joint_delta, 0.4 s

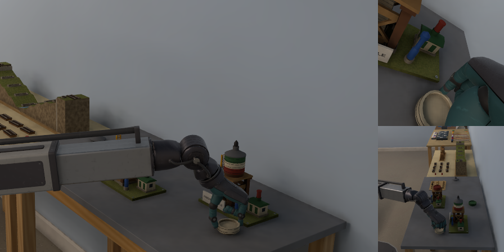R joints 38 96 197 6 -60 -9, 680 -460 25, 0 1 -100, 86 -50 0, 29, tips 15 12 122, 15 79 123, 7 32 78, -8 29 70, -16 30 61. Torso joints 512. Base. Camera -386 -1318 678, 69 66 -28, 70 -71 5

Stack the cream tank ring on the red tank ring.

R495522499496479508486t500504500i500493500m500501498r500499497l500501500 B500500500
